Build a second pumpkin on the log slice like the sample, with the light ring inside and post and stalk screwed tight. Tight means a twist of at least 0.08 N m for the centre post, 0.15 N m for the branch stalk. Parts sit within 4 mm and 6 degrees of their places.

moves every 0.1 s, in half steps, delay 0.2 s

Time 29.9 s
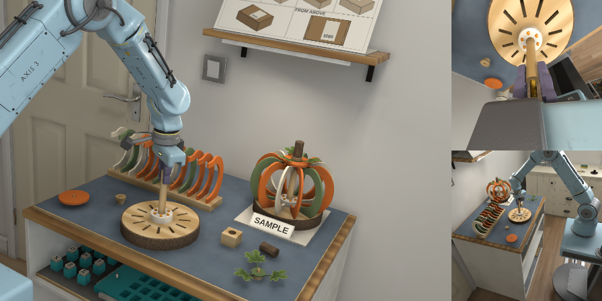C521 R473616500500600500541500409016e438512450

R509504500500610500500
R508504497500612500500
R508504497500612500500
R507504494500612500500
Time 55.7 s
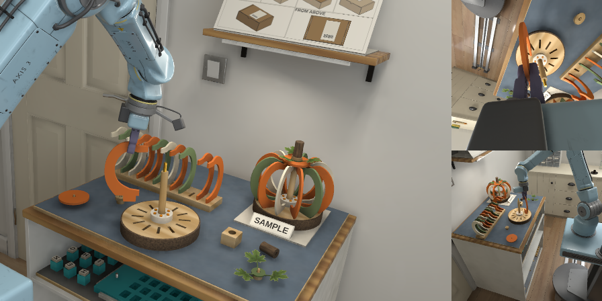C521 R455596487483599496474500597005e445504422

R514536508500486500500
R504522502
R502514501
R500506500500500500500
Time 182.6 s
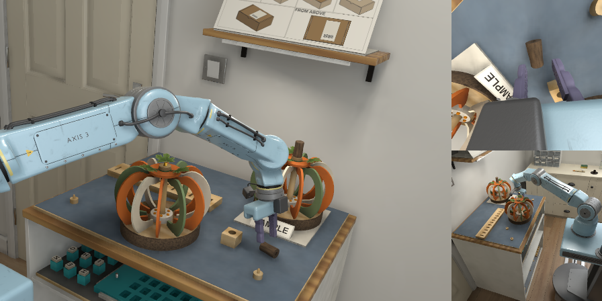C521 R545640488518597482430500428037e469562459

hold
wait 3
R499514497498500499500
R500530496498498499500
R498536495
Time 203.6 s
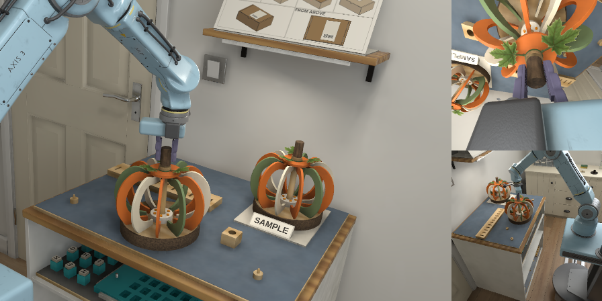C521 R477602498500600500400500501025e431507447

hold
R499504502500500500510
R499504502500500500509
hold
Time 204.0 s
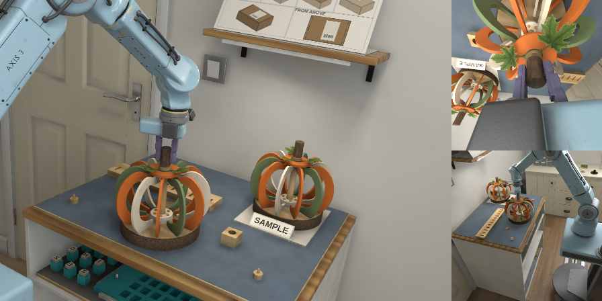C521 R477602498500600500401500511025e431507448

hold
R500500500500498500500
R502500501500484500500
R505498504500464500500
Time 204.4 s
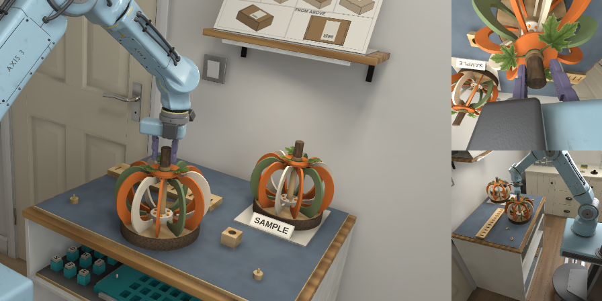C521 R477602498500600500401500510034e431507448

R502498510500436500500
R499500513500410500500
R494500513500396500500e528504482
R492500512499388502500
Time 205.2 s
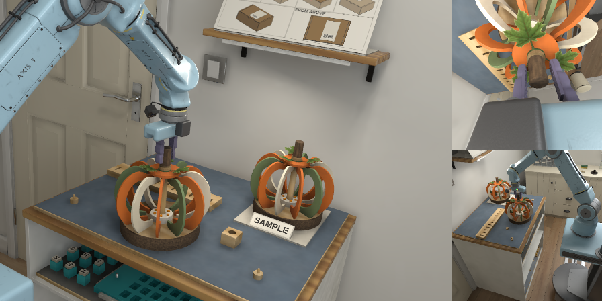C521 R476602502500600499455500411034e438509444

R486500498500388500500
R485500493500388500500e522502475
R486500492500388500500e525502474
R489500491500386500500e522502475
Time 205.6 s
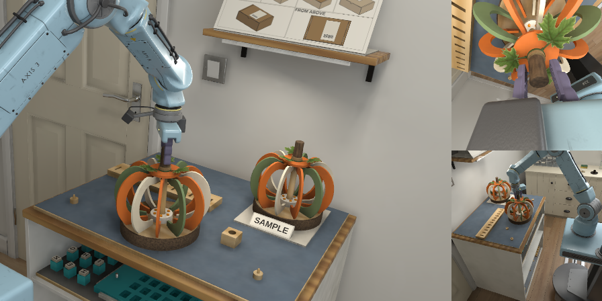C521 R473602502500600500538500408034e442509440

R492500488500386500500e522502475
R495500487500388500500e523504473
R498500486500390500500
R500500485500390500500
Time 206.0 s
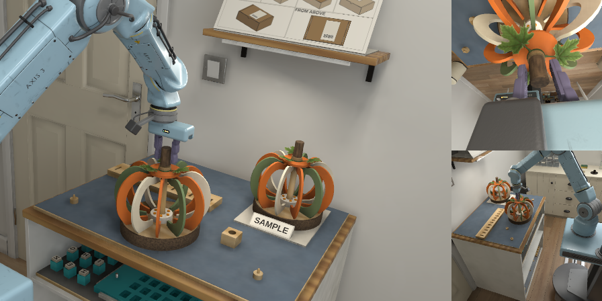C521 R471602500500600500595500468034e447509434

R502500486500392500500
R506500487500392500500
R509500489500394500500e530516476
R511500490500396500500e530518476
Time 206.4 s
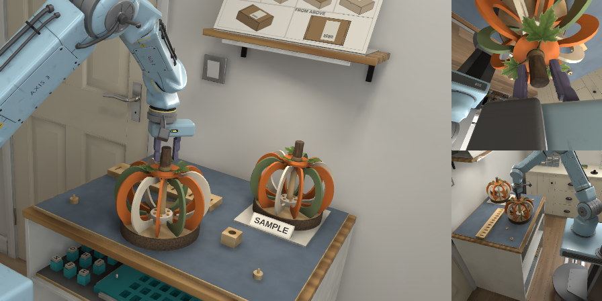C521 R471602496500600500587500549034e452510428

R512502492500400500500e528518482
R512500499500400500500e526518486
R510500502500420500500e522516490
R507500503500446500487
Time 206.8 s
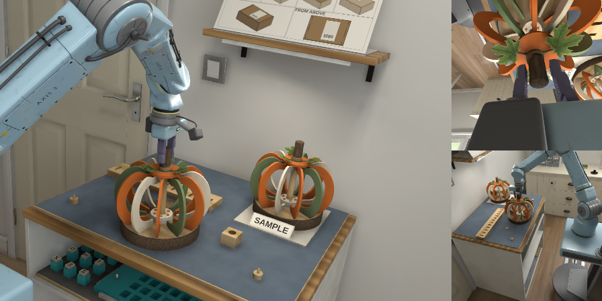C521 R473602495500600499528500596034e458514423

R504500502500472500500
hold
hold
hold
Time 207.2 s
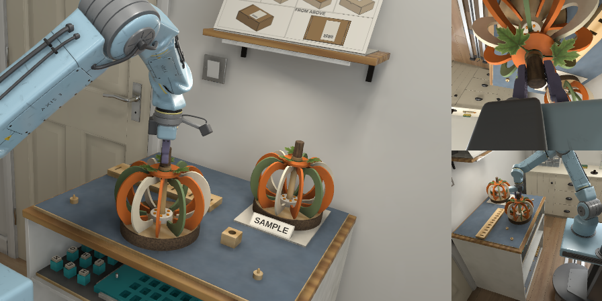C521 R474602495500600500492501600025e461516422

R499502502500510500494
R497502501500526500500
R495504502500554500500
R492504503500582500500
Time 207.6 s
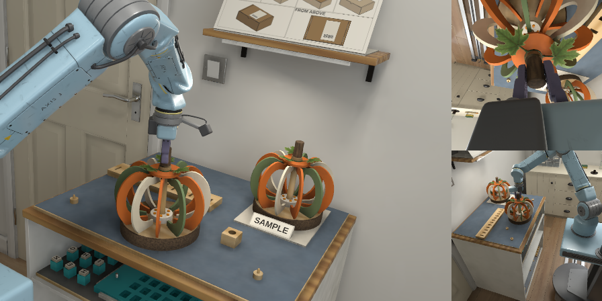C521 R474602495500600500498501600025e461516422

R491504505500596500500
R491504505500602500500e479488517
R492504507500606500500e481490518
R494504508500608500500
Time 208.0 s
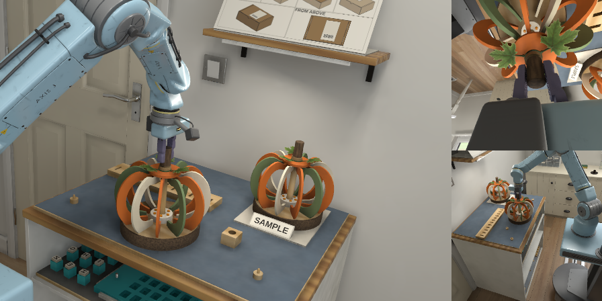C521 R472602496500600500556500583025e457513425

R496504509500610500500
R498504510500610500500
R500504511500610500500
R502504510499612502500
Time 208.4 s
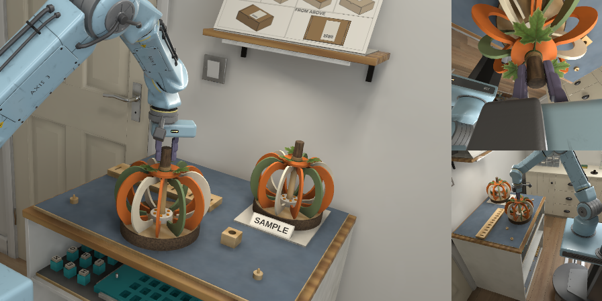C521 R471602498500600500599500517025e452511429

R505504509499616502500e480500524
R505504509499616502500e483500523
R506504507499616502500e482500525
R507504503499614502500e480498524
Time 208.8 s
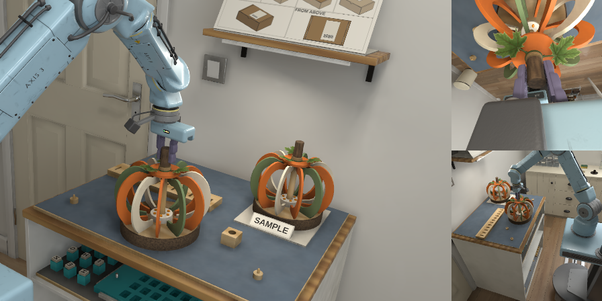C521 R472602500500600500578500438025e446509435

R508504501500616500500e480500524
R509506500500616500500
R510506498499616502500
R509506495499614502500
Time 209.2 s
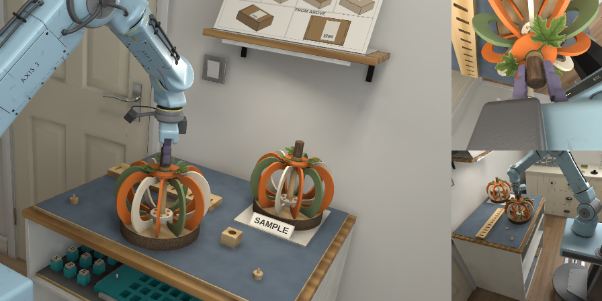C521 R474602501501600500504500400025e442509439

R507504494500614500500
R506504492500616500500
R504504491502614501500e481498513
R501504492502608501500e483498512
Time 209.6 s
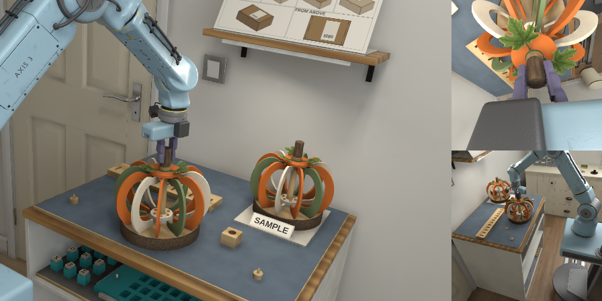C521 R477602500501600499427500432025e437508444

R500504491500592500500e483498512
R498504495500566500500
R499504497500540500500
R498504499500518500500
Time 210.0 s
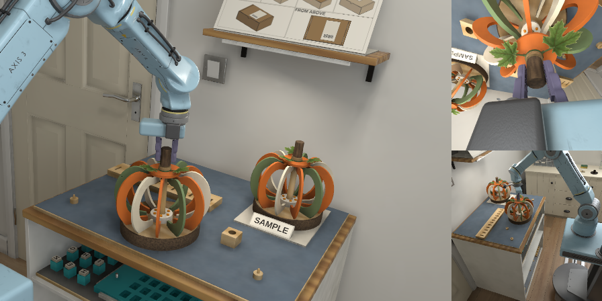C521 R477602498500600500400500498025e432508447

hold
hold
R499504502500500500510
R499504502500500500509
hold
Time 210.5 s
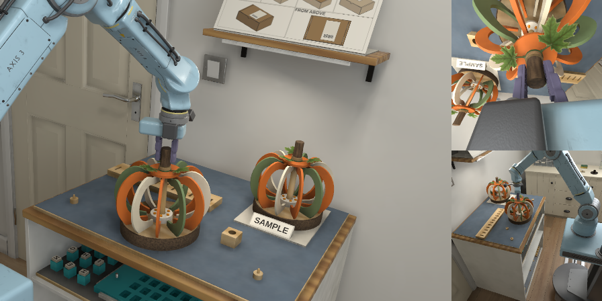C521 R477602498500600500401500511025e431507447

hold
R499500502500494500500
R503498503500480500500
R504498506500460500500
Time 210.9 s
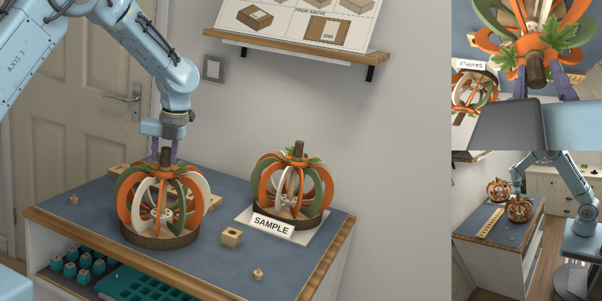C521 R477602498500600500401500511034e431508448

R503498508500430500500
R498500510499406502500
R494500513500392500500
R492500514500390500500
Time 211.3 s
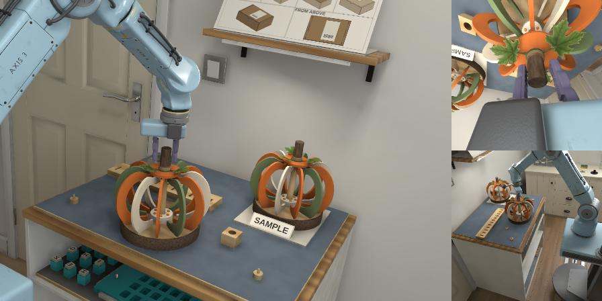C521 R478602500500600500405500470034e435508446

R489500510500386500500e525504483
R488500508500386500500e525502478
R486500502500386500500e522502479
R484500502500386500500
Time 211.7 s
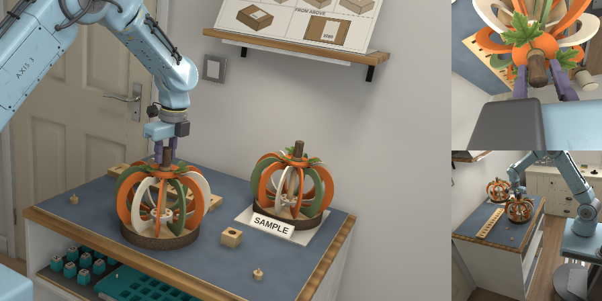C521 R476602502500600500449500414034e438509443

R485500500500388500500
R485500495500386500500
R487500490500386500500
R490500489498384499500
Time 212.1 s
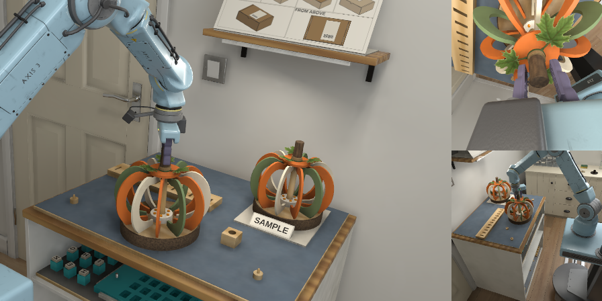C521 R473602502500600500533500406034e443509439

R492500488498386499500e526504472
R495500487500388500500
R498500484500390500500
R500500485500392500500
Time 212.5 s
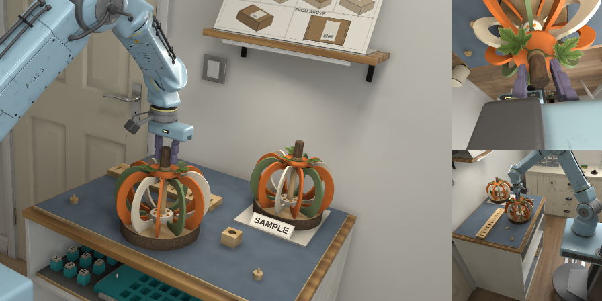C521 R470602500501600499593499464034e447509434

R504500486499394502500
R506502487499396502500
R509502491500398500500e529516476
R510500492500396500500e531518475
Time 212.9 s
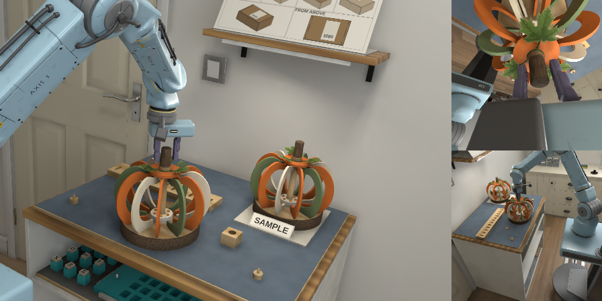C521 R471602497500600499590500544034e452511428

R514500493500398500500e529518480
R512500499500400500500e526518486
R508500501500422500500
R507500503500448500487
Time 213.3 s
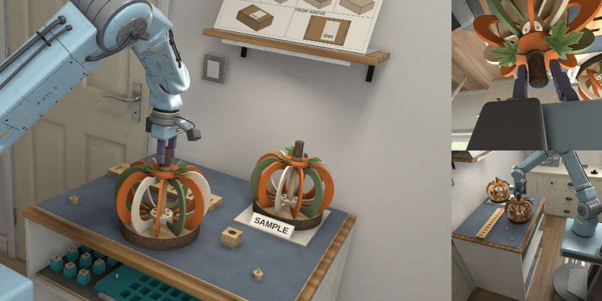C521 R473602495501600499533501594034e458514423

R504500502500474500500
hold
hold
hold
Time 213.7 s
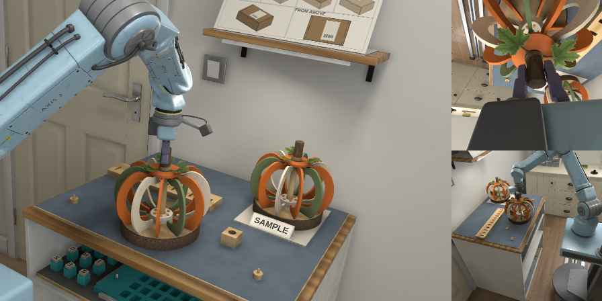C521 R474602495501600499491501600025e461517422

R499500502500512500495
R497502501500530500500
R495502502500558500500
R492504503500584500500
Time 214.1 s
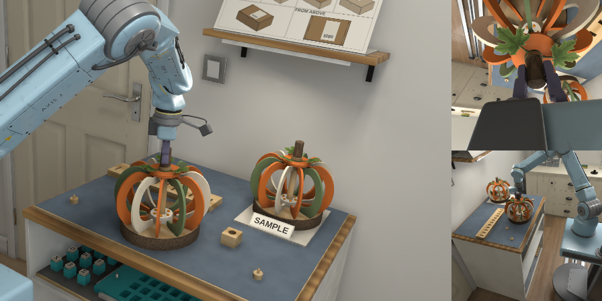C521 R474602495501600499494501600025e461517422

R491504505500596500500e481488513
R491504505500604500500e480488515
R492504507500604500500e476488520
R494504508500606500500e475488522
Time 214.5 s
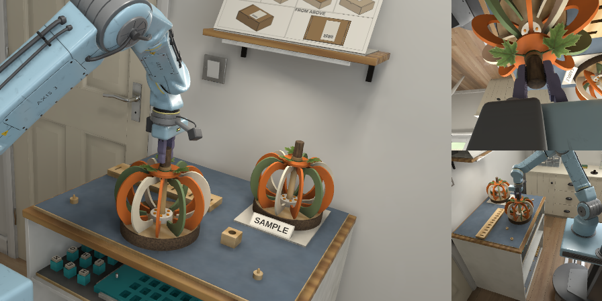C521 R473602496500600499548500588025e457514425

R496504509500610500500e476488524
R498504510500608500500e475490526
R500504511500610500500e475494526
R502504510499614502500e477496527
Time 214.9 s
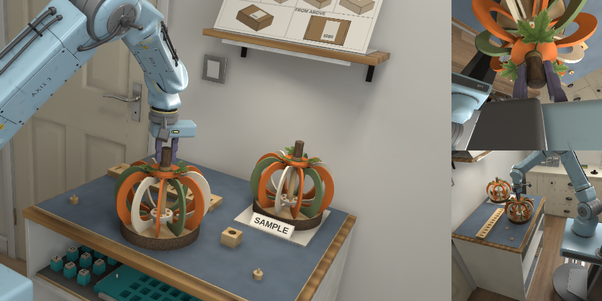C521 R471602498500600500599499517025e450510431

R503504508499616502500e479496528
R505504509499614502500
R506504505499612502500
R507504503499614502500
